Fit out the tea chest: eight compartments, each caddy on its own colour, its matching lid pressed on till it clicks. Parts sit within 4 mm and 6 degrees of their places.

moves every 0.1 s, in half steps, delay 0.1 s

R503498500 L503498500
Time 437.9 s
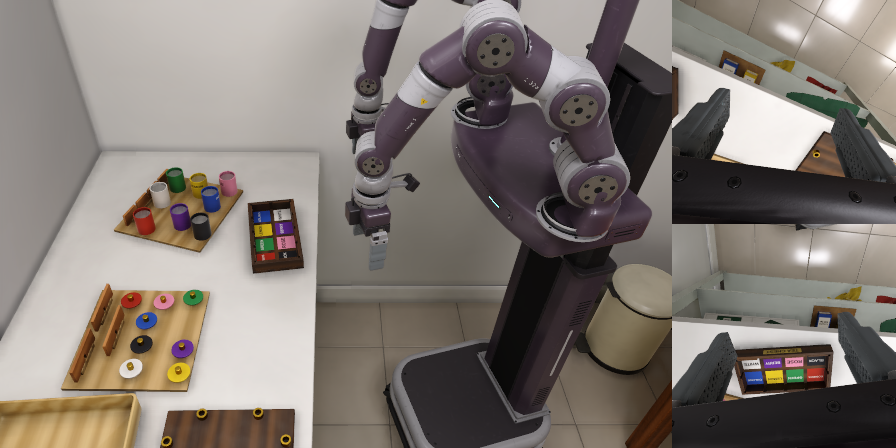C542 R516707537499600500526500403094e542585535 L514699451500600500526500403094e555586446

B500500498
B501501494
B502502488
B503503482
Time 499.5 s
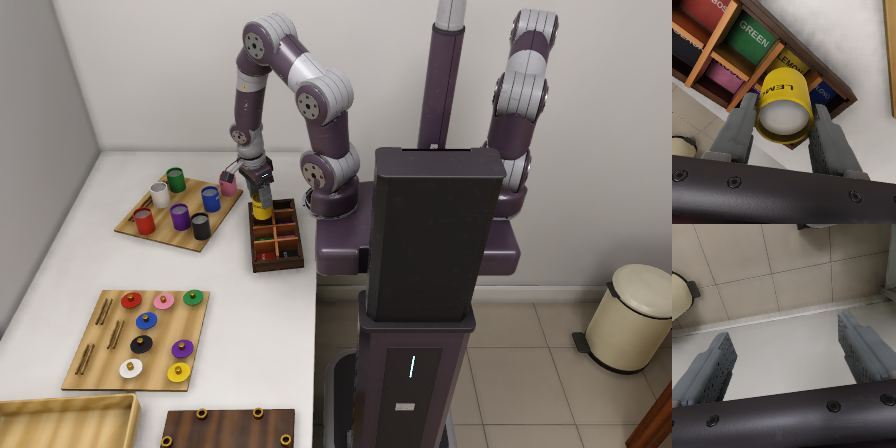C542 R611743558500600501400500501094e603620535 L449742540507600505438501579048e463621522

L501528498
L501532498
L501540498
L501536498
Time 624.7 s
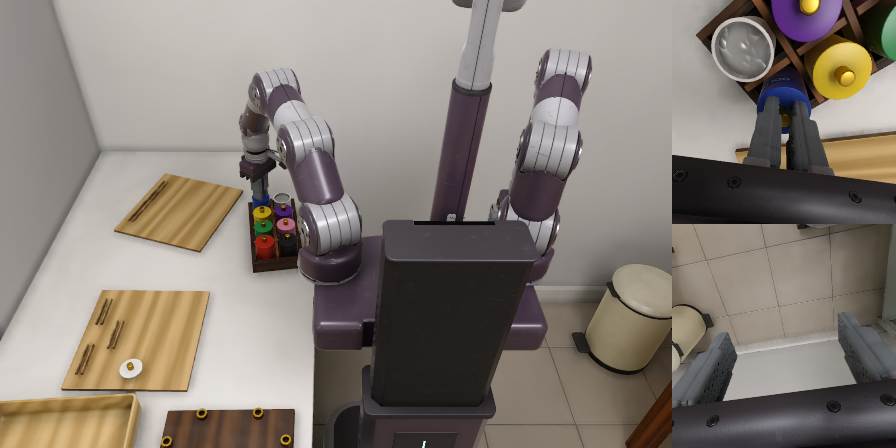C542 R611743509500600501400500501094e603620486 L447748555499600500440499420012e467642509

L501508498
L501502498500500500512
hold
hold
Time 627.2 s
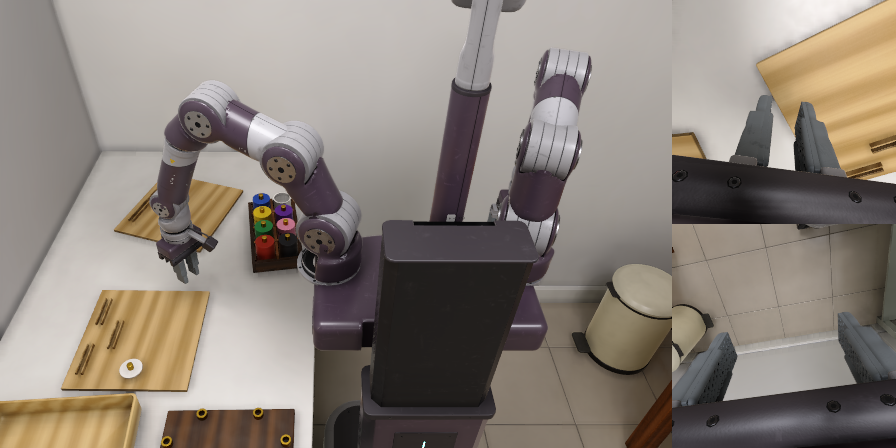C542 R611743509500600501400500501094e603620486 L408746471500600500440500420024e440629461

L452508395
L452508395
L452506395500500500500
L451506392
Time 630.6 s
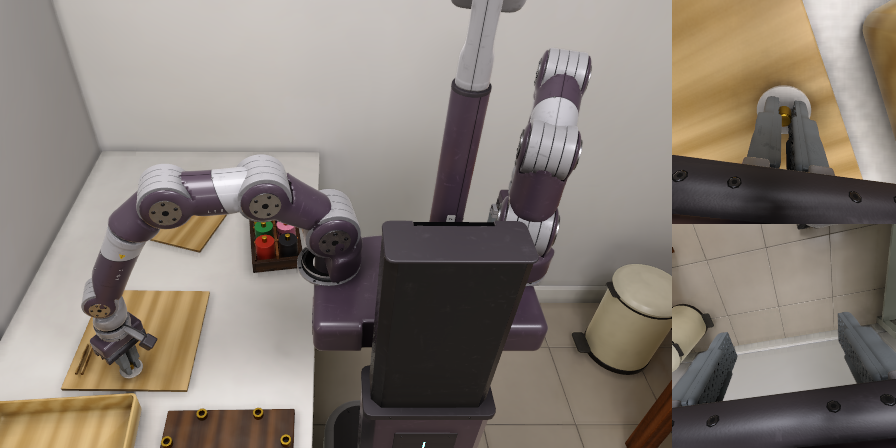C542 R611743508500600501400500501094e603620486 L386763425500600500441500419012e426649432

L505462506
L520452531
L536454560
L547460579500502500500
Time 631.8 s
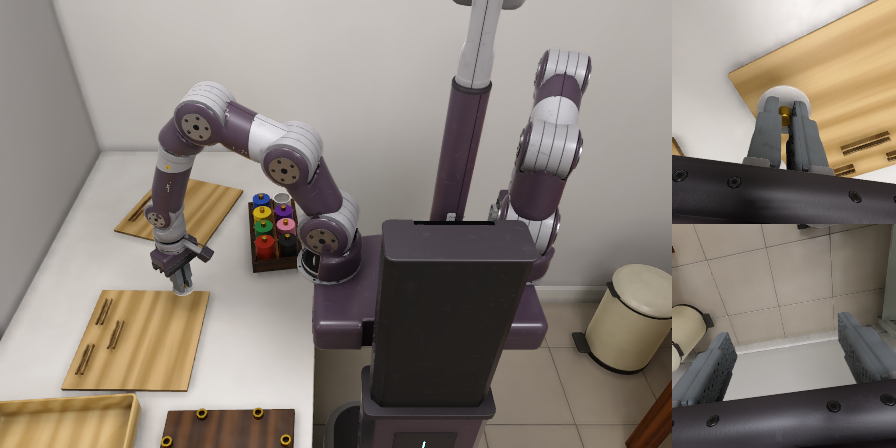C542 R611743509500600501400500501094e603620486 L411743469499600499440499420012e442625459

L557474596
L557474596
L557474596501500498500
L555474595
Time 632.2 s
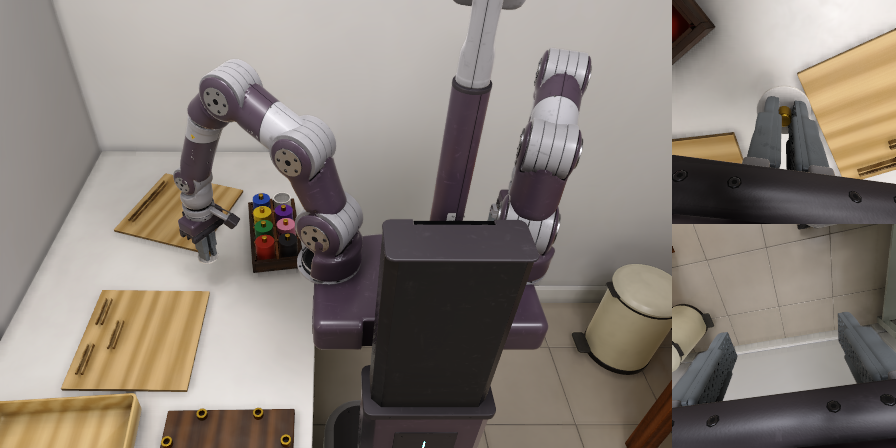C542 R611743509500600501400500501094e603620486 L425737492499600499440499420012e454620473

L556474598
L556478598
L557482596
L557486599
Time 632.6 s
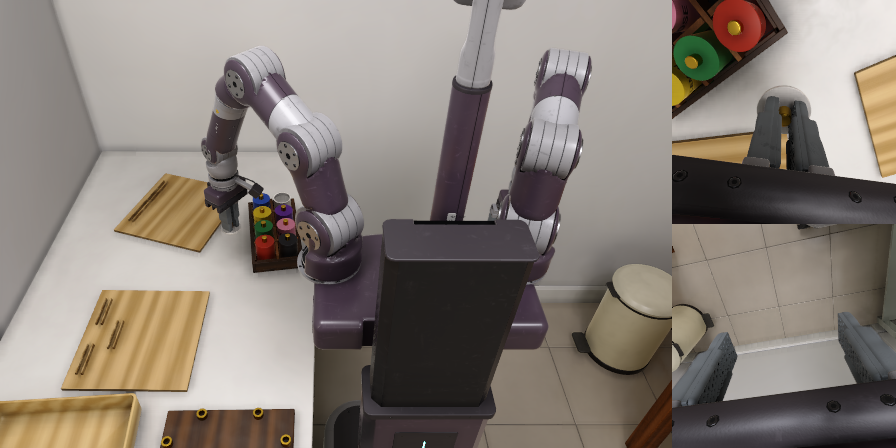C542 R611743509500600501400500501094e603620486 L437733513499600499440499420012e463619483

L557492599
L557498599
L557502599502500501500
L556510598
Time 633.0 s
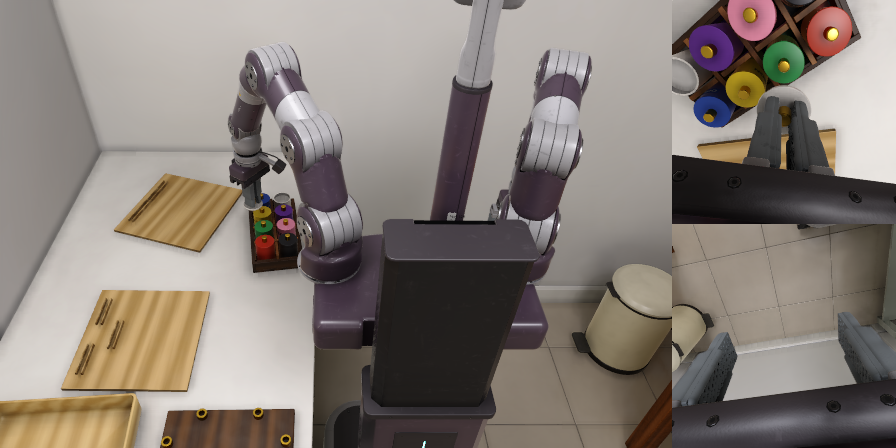C542 R611743509500600501400500501094e603620486 L449732534499600499440499420012e470622494

L555514595
L551516585
L541514573
L531512554
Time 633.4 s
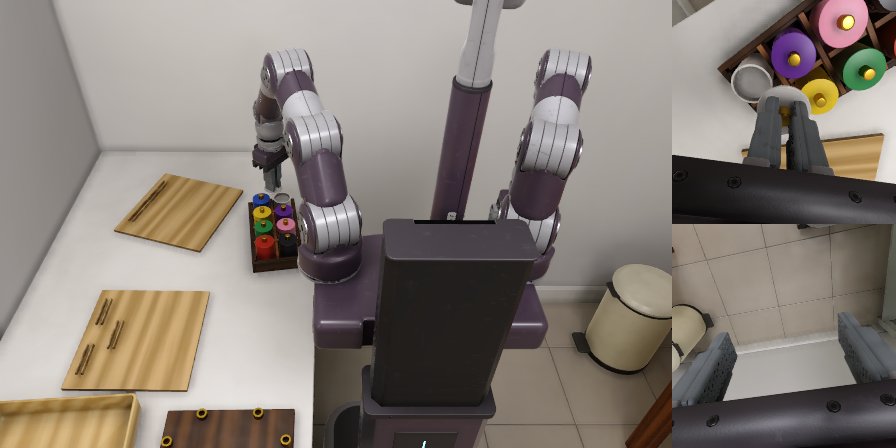C542 R611743509500600501400500501094e603620485 L460736552499600499440499420012e475630505

L522506535
L510502517
hold
hold
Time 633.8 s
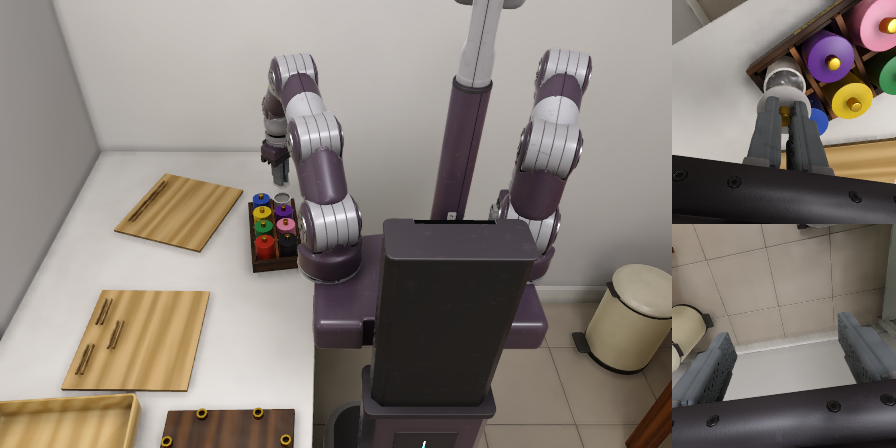C542 R611743509500600501400500501094e603620485 L462737557499600500440499420012e477633508

L501498498
hold
hold
L500498497
hold
hold
L500498497
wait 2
L500512497
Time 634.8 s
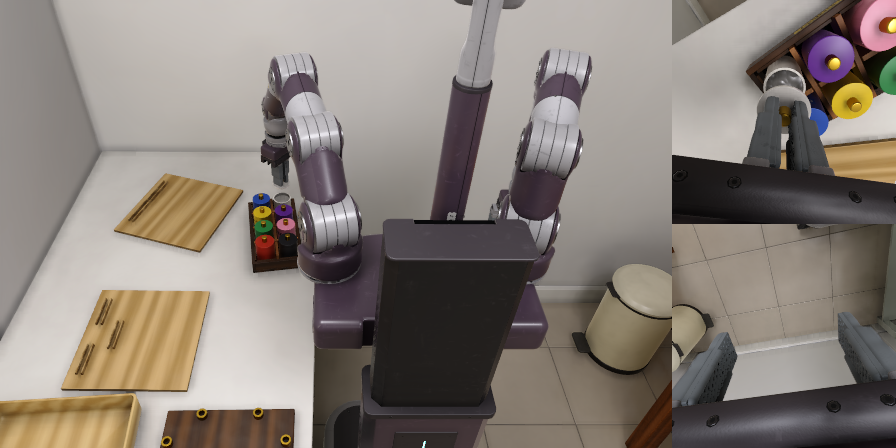C542 R611743509500600501400500501094e603620485 L462737557499600500440499420012e476633507

L500528497
L500540497
L501544496
L502538497
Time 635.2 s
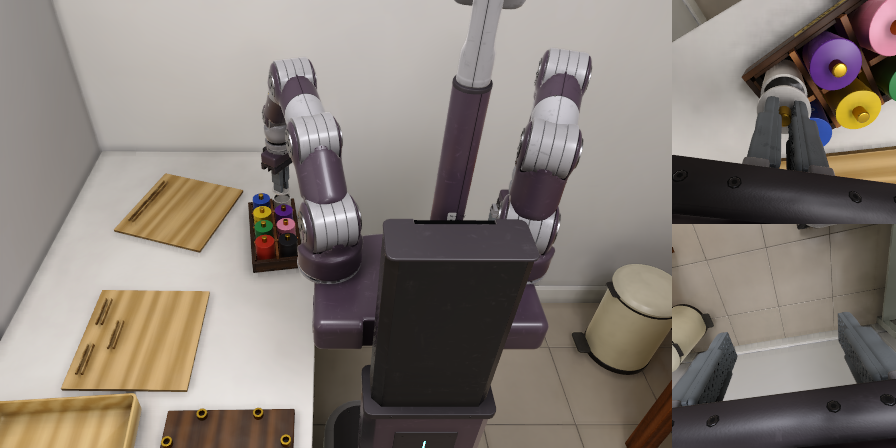C542 R611743509500600501400500501094e603620485 L462743557500600499440499420012e476636509

L501528498
L500520500
L500520497
L500524497
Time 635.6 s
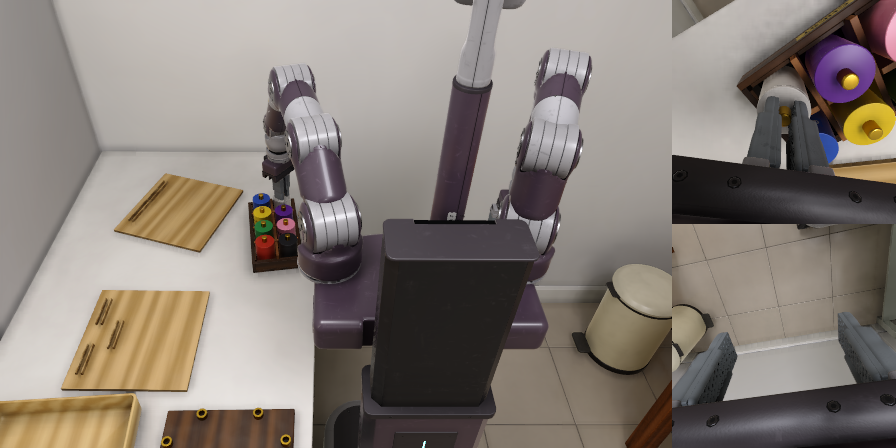C542 R611743508500600501400500501094e603620485 L462749557500600500440500420012e475641512

L500530497500500500500
L500532497
L500530497
L500518497
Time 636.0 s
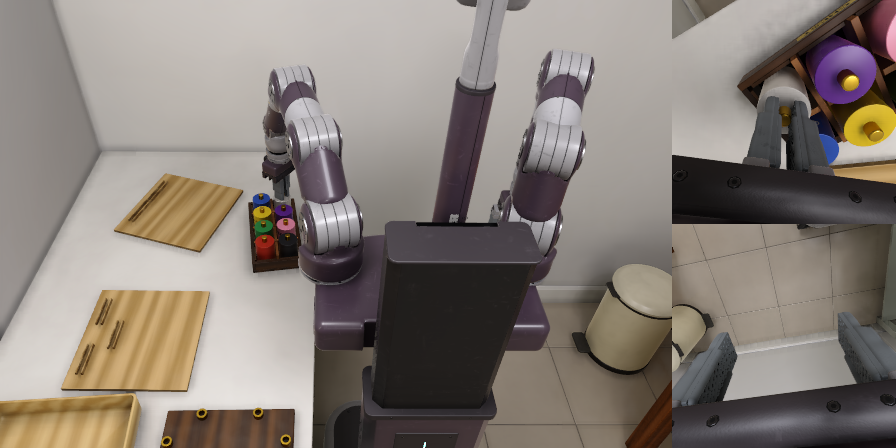C542 R612743508500600501400500501094e603620486 L462749557500600500440500420012e475642512

L500506497
L500496497
L500490497
L500488497
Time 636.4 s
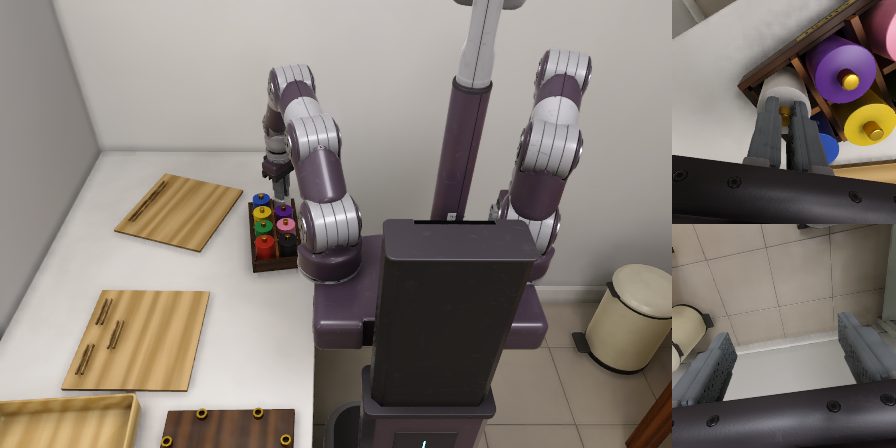C542 R611743509500600500400500501094e603620485 L462749557500600500440500420012e475640511

hold
hold
hold
L501504498
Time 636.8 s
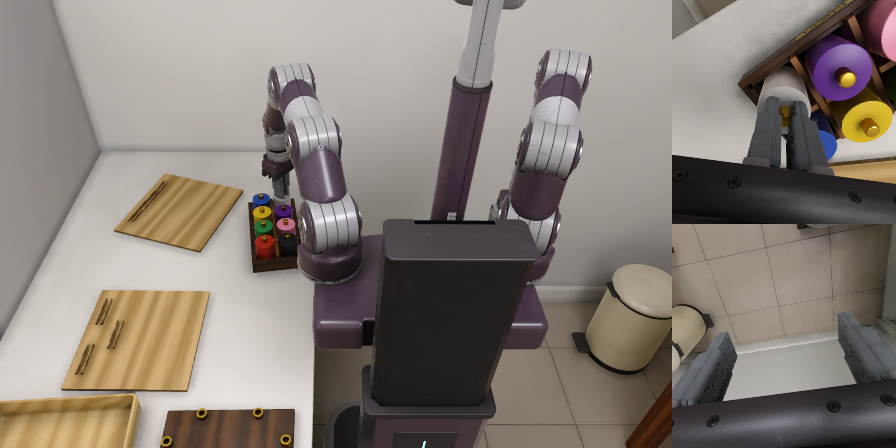C542 R611743509500600501400500501094e603620485 L462748557500600500440500420012e475640511

L501510498
L501508498
L500504497500500500512
hold
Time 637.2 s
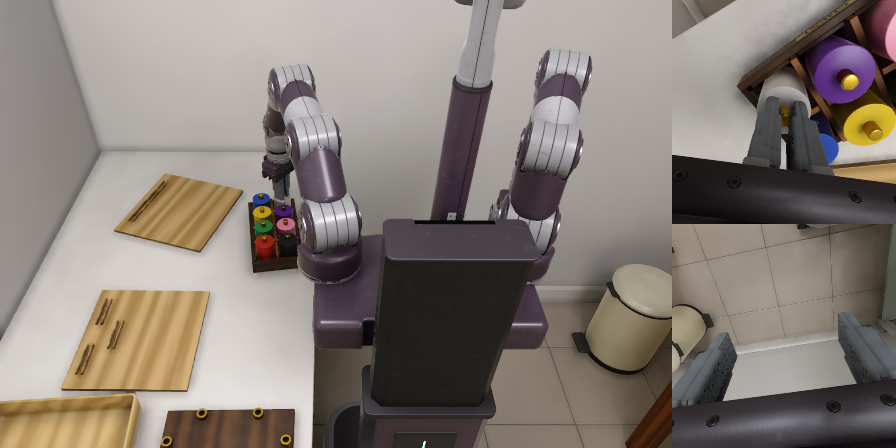C542 R611743509500600501400500501094e603620485 L462749556500600500440500420022e475641511

hold
hold
L500500500
L500486500
L501466496500500500520
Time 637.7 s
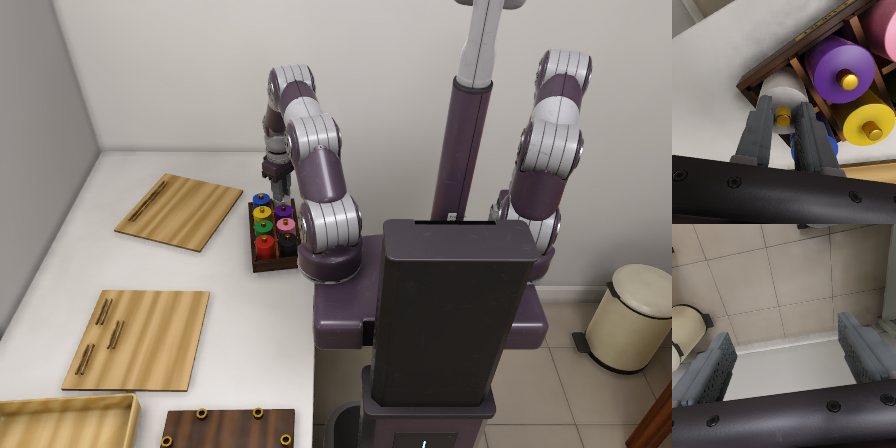C542 R611743509500600501400500501094e603620486 L462749556500600500440500420024e475641511

L505442482
L510428465500500500536
L518424444
L522430430500500500518
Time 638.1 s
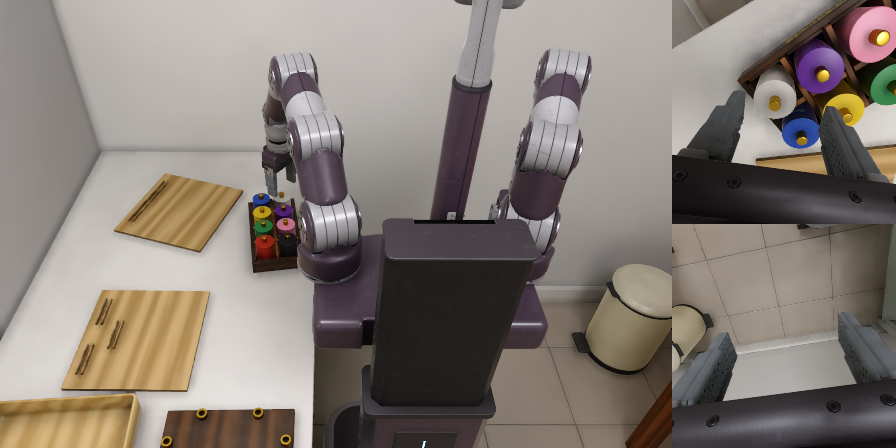C542 R611743509500600501400500501094e603620485 L464735550500600500440500420069e478628503

L522438427
L519452435498500499507
L515468452
L509480467
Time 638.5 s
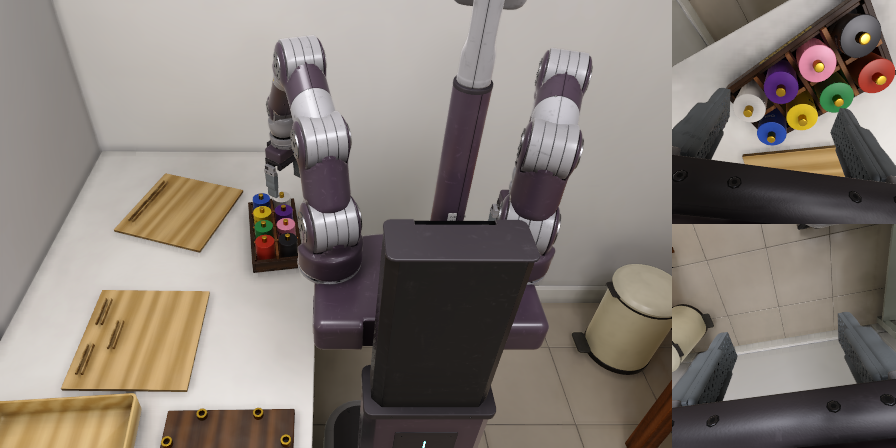C542 R611743509500600501400500501094e603620486 L468724537500600501440500420093e481617491

L504490483
L502496494
hold
hold
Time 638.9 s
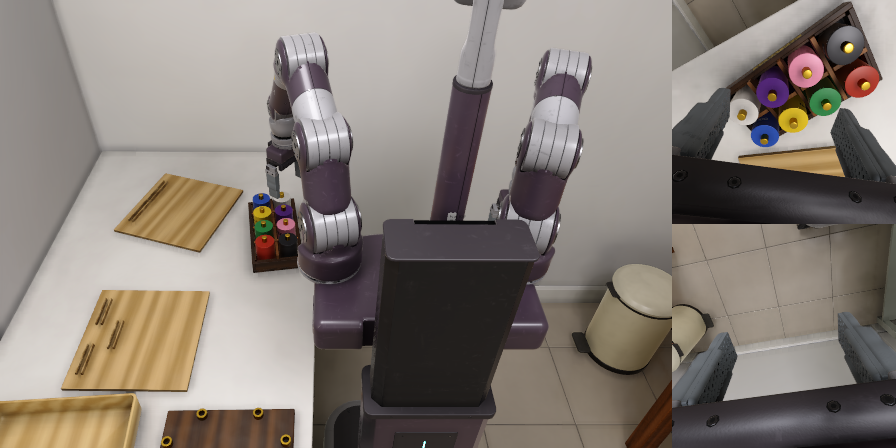C542 R611743509500600501400500501094e603620486 L469723535500600500440500420093e482615490

hold
hold
hold
hold
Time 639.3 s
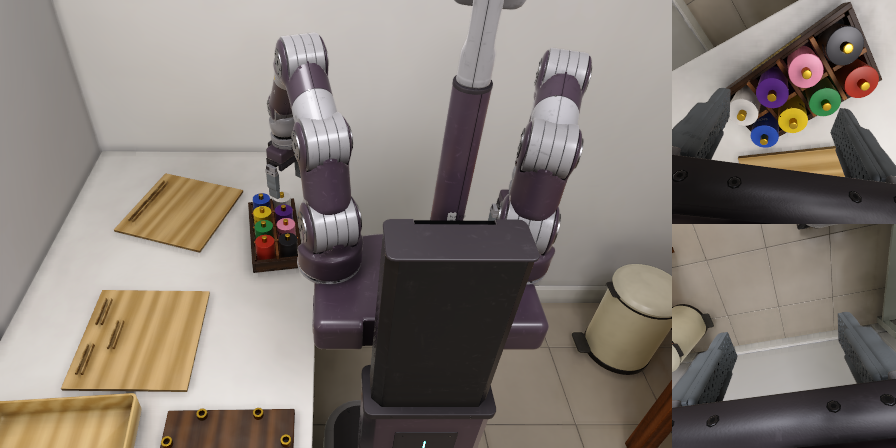C542 R611743509500600501400500501094e603620485 L469723535500600500440500420093e482615490

hold
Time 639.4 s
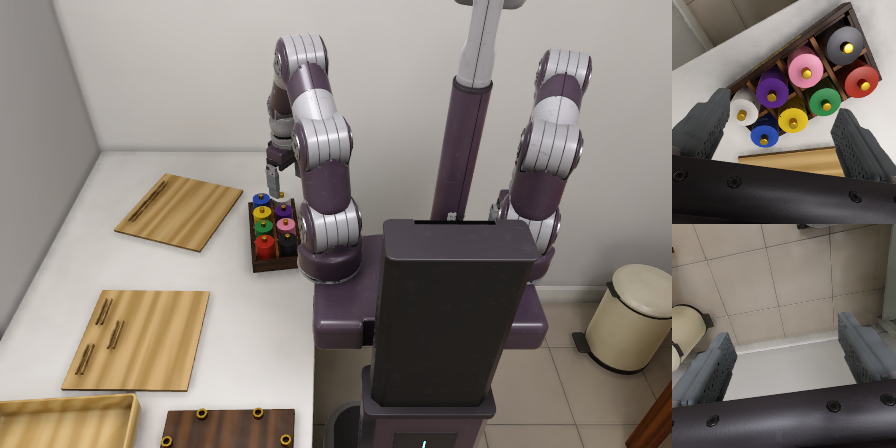C542 R611743509500600501400500501094e603620485 L469723535500600500440500420093e482615490

hold
hold
hold
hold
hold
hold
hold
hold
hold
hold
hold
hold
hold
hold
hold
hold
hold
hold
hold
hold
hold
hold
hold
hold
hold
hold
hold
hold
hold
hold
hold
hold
L500498497
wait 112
done
